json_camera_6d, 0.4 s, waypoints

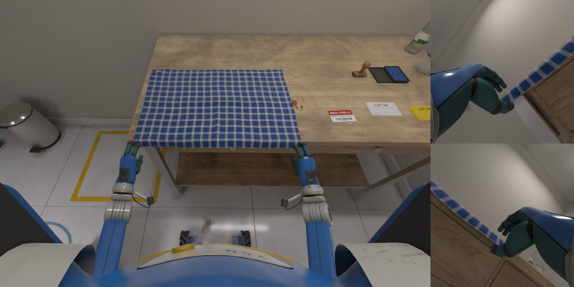R 297 37 708, 0 -47 88, 0 -88 -47, 36, tips 15 21 125, 21 72 126, 4 72 125. L -285 31 712, 0 -47 88, 0 88 47, 36, tips 15 -21 124, 21 -72 125, 4 -72 125. Base. Head 0 58. Camera 1498, 0 -53 -85
{"right": {"position": [0.297, 0.037, 0.708], "rotation": [-1.000, 0.006, -0.001, -0.004, -0.884, -0.468], "gripper": 0.036, "thumb": [0.015, 0.021, 0.125], "index": [0.021, 0.072, 0.126], "middle": [0.004, 0.072, 0.125]}, "left": {"position": [-0.285, 0.031, 0.712], "rotation": [1.000, -0.001, 0.004, -0.001, 0.883, 0.469], "gripper": 0.036, "thumb": [0.015, -0.021, 0.124], "index": [0.021, -0.072, 0.125], "middle": [0.004, -0.072, 0.125]}, "base": [0.000, 0.000, 0.000], "head": [-0.001, 1.012]}

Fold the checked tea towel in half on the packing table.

{"right": {"position": [0.297, -0.007, 0.739], "rotation": [-1.000, 0.006, -0.001, -0.005, -0.883, -0.468], "gripper": 0.051, "thumb": [0.015, 0.013, 0.124], "index": [0.021, 0.080, 0.125], "middle": [0.004, 0.080, 0.125]}, "left": {"position": [-0.285, -0.013, 0.748], "rotation": [1.000, -0.001, 0.004, -0.001, 0.883, 0.469], "gripper": 0.052, "thumb": [0.015, -0.013, 0.124], "index": [0.021, -0.080, 0.125], "middle": [0.004, -0.080, 0.125]}, "base": [0.000, 0.000, 0.000], "head": [-0.002, 1.011]}
